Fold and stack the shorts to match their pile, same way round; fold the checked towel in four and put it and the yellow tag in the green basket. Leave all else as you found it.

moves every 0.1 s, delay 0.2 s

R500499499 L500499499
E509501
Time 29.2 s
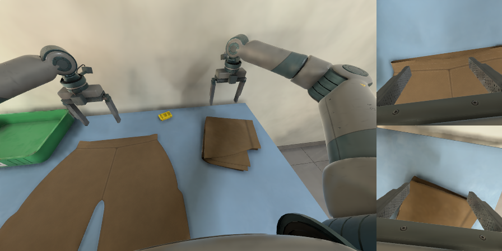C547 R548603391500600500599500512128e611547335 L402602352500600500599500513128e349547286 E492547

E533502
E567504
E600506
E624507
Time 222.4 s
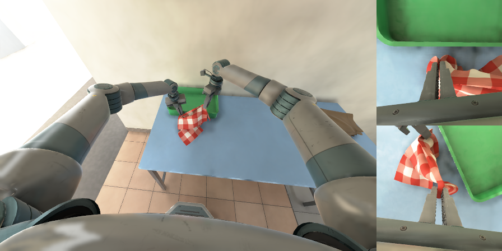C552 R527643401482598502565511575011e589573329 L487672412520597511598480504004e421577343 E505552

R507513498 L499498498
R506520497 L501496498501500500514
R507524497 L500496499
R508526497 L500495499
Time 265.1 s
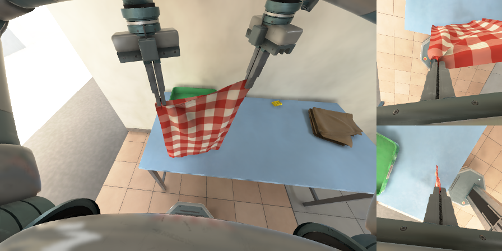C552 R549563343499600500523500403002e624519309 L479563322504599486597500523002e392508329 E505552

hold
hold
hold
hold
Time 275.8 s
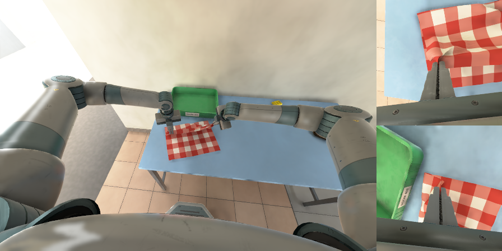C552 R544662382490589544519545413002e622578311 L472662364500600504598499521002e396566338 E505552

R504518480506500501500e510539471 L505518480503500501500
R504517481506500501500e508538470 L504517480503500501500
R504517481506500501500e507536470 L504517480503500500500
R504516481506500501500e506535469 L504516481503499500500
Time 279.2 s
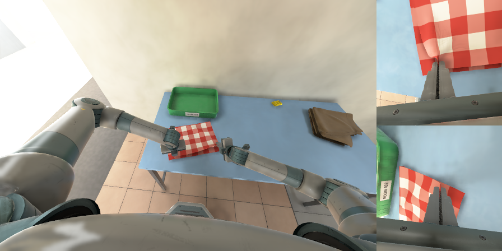C552 R549686356485574566515568428002e629621266 L478686337497599517598499521002e402587335 E505552

R501504491502500500500 L500508494
R500504492502500501500e498508487 L500508496
R500503493e496509485 L500507497
R500503494502501500500e495510485 L499506498500500500510
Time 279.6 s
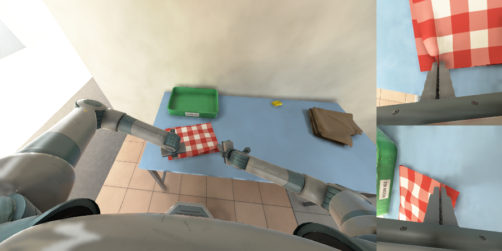C552 R549687353485572568515569429002e629622262 L478689335497599517598499521002e403589335 E505552

Re496506491 L498504498500500500505
R500500498501500500500 L497502498
L496500498500500500506
L496500498500500500511
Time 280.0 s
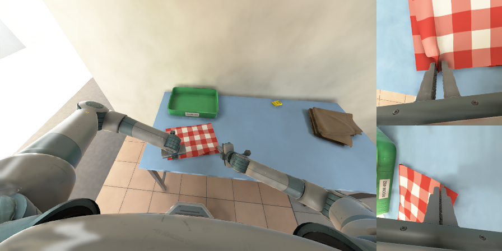C552 R549689352485571569514571431002e628625257 L478692334497599517598499521004e403590334 E505552

L496500499
L496500499500500500505
L495500498
R500499499500500500506 L496500498500500500505
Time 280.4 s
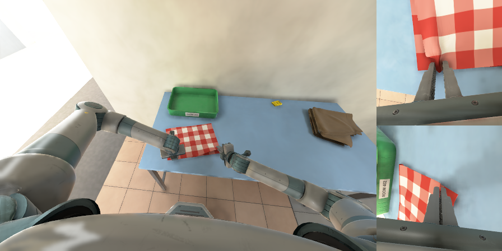C552 R549689351485571569515571431002e628625257 L477692334497599517598499521016e402590334 E505552

L496500498
R500498499500500500506 L496500498501500500506
R499497499 L495500498
R499496499500500500506 L495500498500500501505
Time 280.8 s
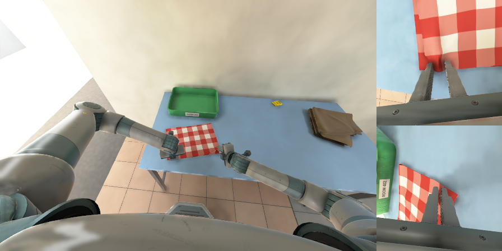C552 R550689351485571569515571431006e628625257 L476692334497599516598499521026e401590333 E505552

R499496499 L495500499
R500497499500500500506 L496500499500500500505
R500497499 L496500499
R500497499 L496500498
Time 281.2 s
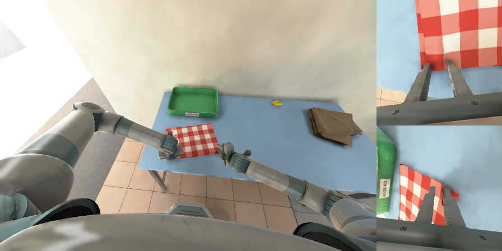C552 R550688351485571569515571431019e628625257 L474692333497599517598500521037e400590333 E505552

hold
hold
hold
hold
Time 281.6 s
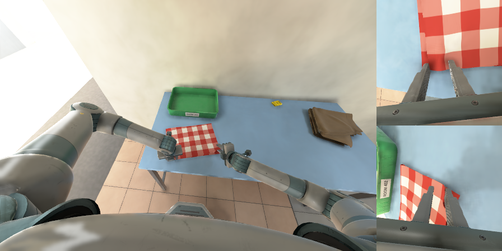C552 R550688351485571569514571431025e629625257 L473692333497599517598499521042e399590332 E505552

R500498495 L499496499
R501496491499500499500 L499491498
R503495487 L499487498
R503494485498500499500 L499484497
R503493484498500500500 L499483498
R503491485497500499504 L499482499499500500503e499487505
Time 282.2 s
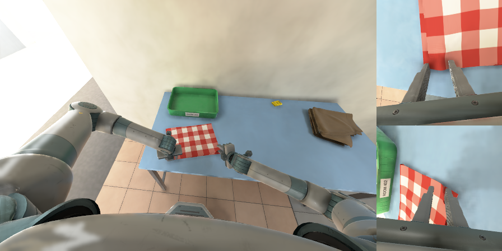C552 R550687349485572568515570430025e630624256 L473690333497598517598499521042e398589333 E505552

R502490488497499498500 L499481502
R501489491496497497505 L499480505498500500503
R500487494495493494500 L500479509497500500500
R499484496493490492506 L501478514496500499503
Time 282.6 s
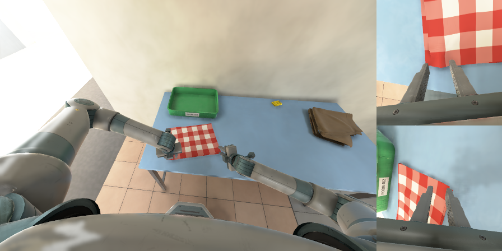C552 R551685345486573566515568428028e632623255 L473685333497599517598499521045e397585334 E505552

R497482496492488490500 L501479519496500499500
R496480497492487489507e502481534 L501480524496500499504
R494480496492486488500e499482536 L501482527496500499500
R494482497492485488504e496482537 L502485528496500499500
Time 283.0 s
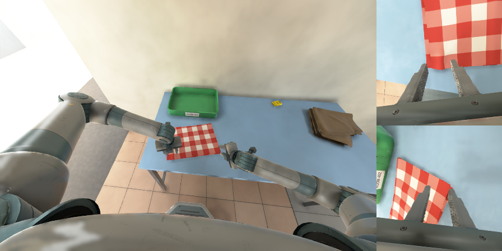C552 R551680343486578560526562426040e634618261 L473678336498599513598500521051e396579335 E505552

R493487497492485488500 L502490528496500499500
R492492497492484489500 L503494527497500499500
R490496498493483490500 L505498527497500499500e509492506
R488498498494482491500 L506499528498500499500
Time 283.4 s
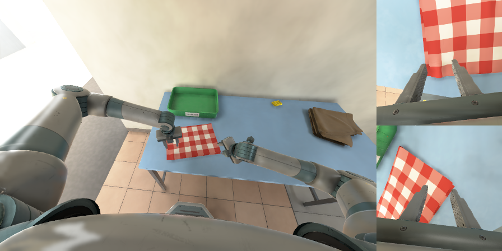C552 R549673342488586549549548427051e634612272 L474672347499600507598500521055e396573337 E505552

R485498499494482491500 L509499530498500499500
R484499499494481492503 L510499530497500499500
R481499500494481492500 L511499531
R481499500495481492500 L512499531497500500500
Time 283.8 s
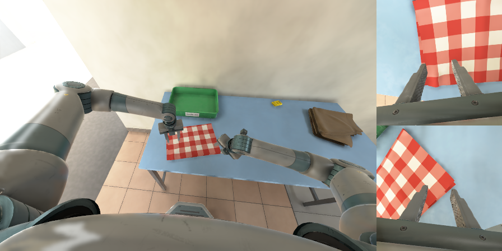C552 R545673341489591540568536436051e631609281 L476672356500600504598500521055e399571339 E505552

R479498500495481492500 L513499530498500500500
R478498500495482492500e478491531 L514499530498500499500
R478499499495482492500 L514499529498500499500
R477499500495482492503 L514499529498500499500
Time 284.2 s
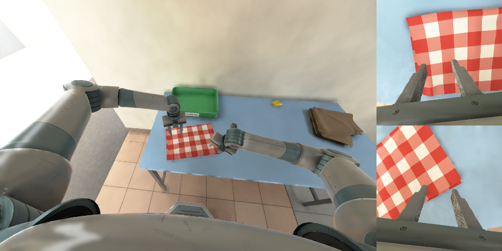C552 R539673342490594532584525452054e625607290 L480671367500600500598500521055e406572341 E505552

R478500500495482492500 L514499528498500499500
R479499500495483492500 L514499526498500499500e529501507
R479500499495483494500 L514499524e528501506
R479501499496484495500 L513499523499500500500
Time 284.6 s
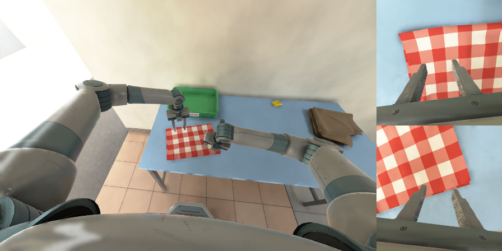C552 R531673342493597524594514470057e617605300 L485672378501600497598500521055e414573343 E505552

R479504499497484497500 L512502521
R478506498497485497500 L512505519499500500500
R479507498497486497500 L512507518
R479508497497486497500 L511509517
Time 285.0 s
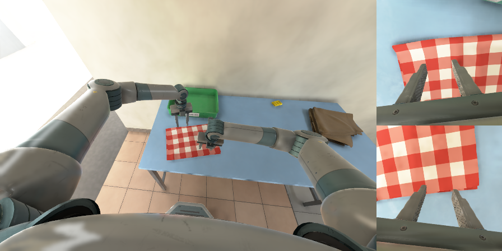C552 R525673342496598518599507486057e609603307 L489672385501600495598500521055e423573345 E505552

R481508498498487498500 L511510515
R482508498498488498500 L510511513
R484507498498490498500 L510510512
R484506498498491498500e483498509 L509509510500500500500
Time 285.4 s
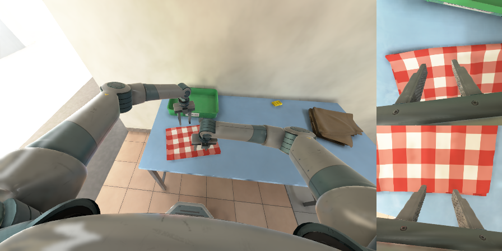C552 R518676341496599514600503503057e601603311 L493674392501600493598500521055e432577345 E505552

R486506498499492499500e485498508 L508508509
R488505498499493499500 L506507506
R493503498 L504504504
hold
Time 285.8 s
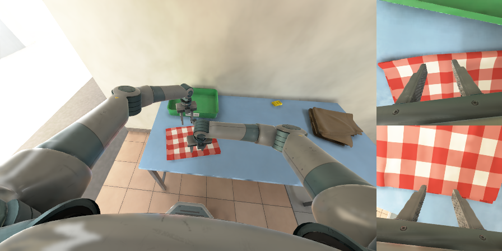C552 R512679341497599511599501517057e595603314 L497679396502600493598500521055e440580344 E505552

R499500499500499500500
hold
R500499499
R500499499 L499500498
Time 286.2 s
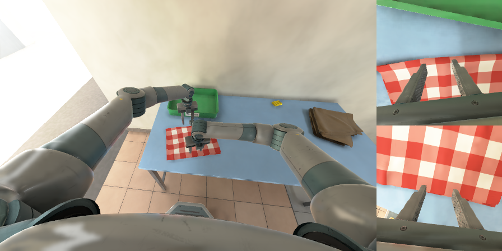C552 R510680341497599510598501521057e594603315 L498680398501600493598500521055e443581343 E505552

R500502499500501500500 L500502498
R500506499 L501506497
R500511498499502499500 L503510496501501500500
R500514498 L503513494501502500500
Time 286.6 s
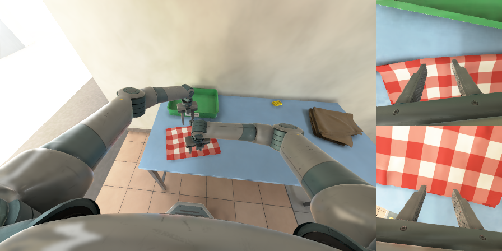C552 R510680341497599510598501521057e594603315 L498680397501600493598500521055e443581343 E505552

R499516498499502500500 L504516493501503500500
R499517499499502500500 L503517493
R499517499499503500500 L504517494501502500500
R499516499 L503516494501502500500
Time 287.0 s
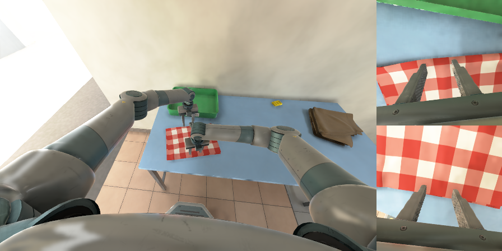C552 R510686341498600509598500518057e592606314 L500686396501600494598500519055e445584342 E505552

R499514498499502500500 L503514495501502500500
R499511498 L502510495501502500500
R500506499499501500500 L501505497
R500503499500501500497 L500502497
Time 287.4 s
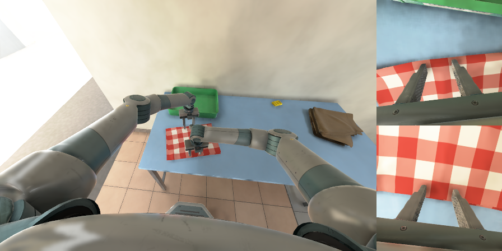C552 R509691341498600507599500516057e591609312 L501691395501600495599500516055e447588341 E505552

R500503499500500500509
R500502499500500500497 L500501498500500500495
hold
R500502499500500500496
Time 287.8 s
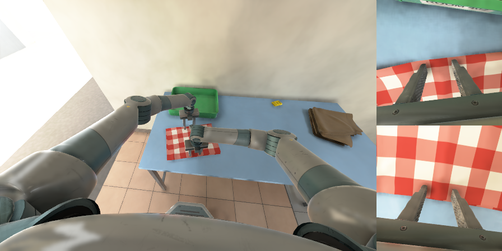C552 R509692341499600507599500515056e590609313 L501692395501600495599500515055e448589341 E505552

hold
R500502499500500500494 L499501498499500499495
hold
hold
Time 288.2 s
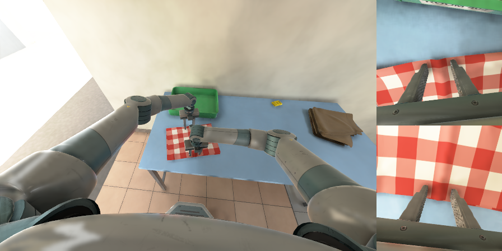C552 R509692341499600507599500515045e590609313 L501692395501600495599500515045e448589341 E505552

L499501498500500500500
hold
hold
hold
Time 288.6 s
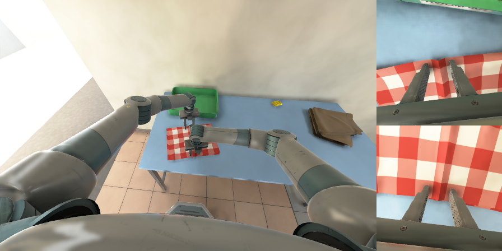C552 R509692341499600507599500515045e590609313 L501692395501600495599500515045e448589341 E505552

hold
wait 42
R501502499500500500494 L499501498500500500494
hold
hold
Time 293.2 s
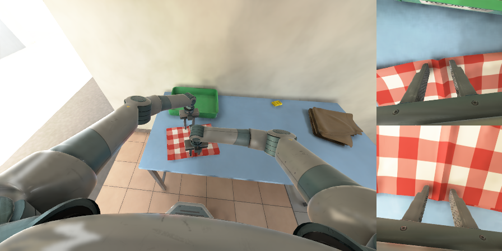C552 R509692341499600507599500515045e590609313 L501692395501600495599500515045e448589341 E505552

hold
R501502499500500500495 L499501499500500500494
hold
R500502499500500500494 L500501499499500500495
hold
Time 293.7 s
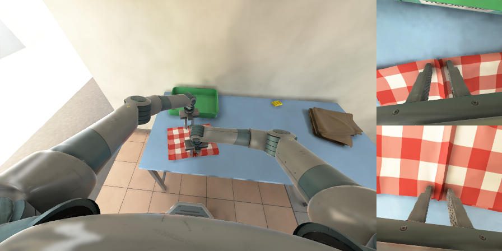C552 R509692341498600507599500515034e590609313 L501692395501600495599500515033e448589341 E505552

hold
L499501498
hold
hold
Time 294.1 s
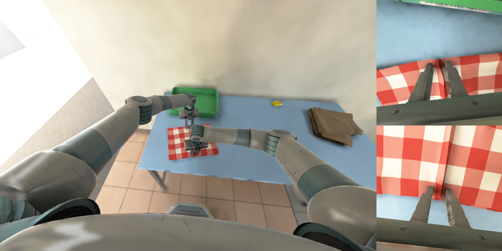C552 R509692341498600507599500515028e590609313 L501692395501600495599500515028e449589341 E505552

hold
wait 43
R500502499500500500494 L499501498500500500494
hold
hold
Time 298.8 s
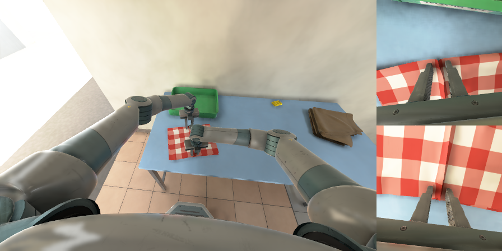C552 R509692341499600507599500516028e590609313 L501692395501600495599500515028e449589341 E505552

hold
R501502499500501500494 L499501498500500499494
hold
hold
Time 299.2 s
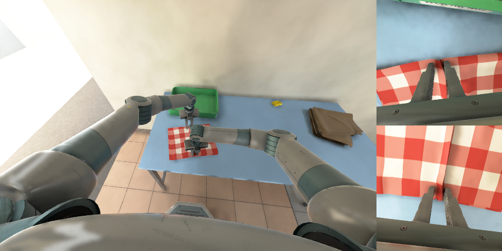C552 R509692341499600506599500516023e590609313 L501692395501600495599500515023e449589341 E505552

hold
R501502499501500500494 L500501498500500500494
hold
hold
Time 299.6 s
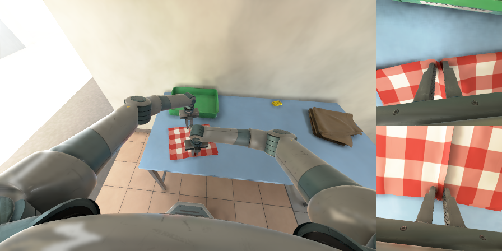C552 R509692341498600506599501515017e590609313 L501692395501600495599499515017e448589341 E505552

hold
R501502499500500500496 L499500498500500500497
L499500498500500500504
R501502499500500499497
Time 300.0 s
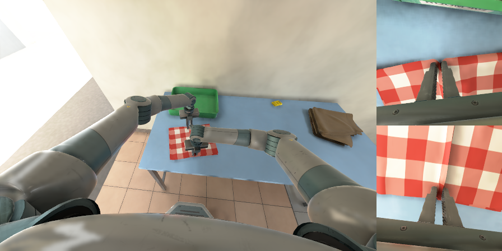C552 R509692341498600507599501515012e590609312 L501692395501600495599500515011e448589341 E505552

hold
L499500499500499500490
hold
hold
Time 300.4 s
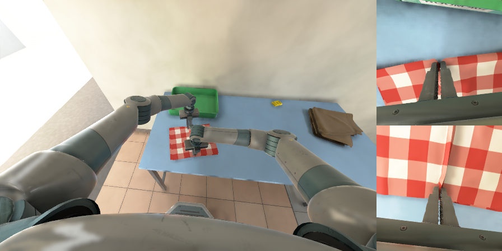C552 R509692341498600507599501515004e590609312 L501692394501600495599500515006e448589341 E505552

R501502499500500500490 L499500499500500500500
hold
hold
hold
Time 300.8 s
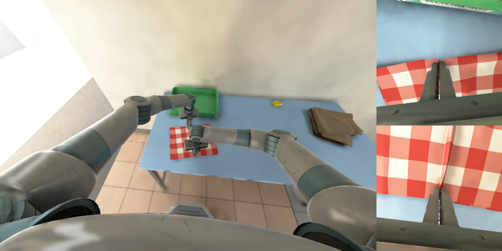C552 R509692341499600507599500515004e590609312 L501692395501600495599500515004e448589341 E505552

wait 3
R501498499 L499496499
R501493499 L499492499e501494502
R501487499 L499486499e498490504
R500482498 L499481499e496488505
R500479498 L499478499e495488505
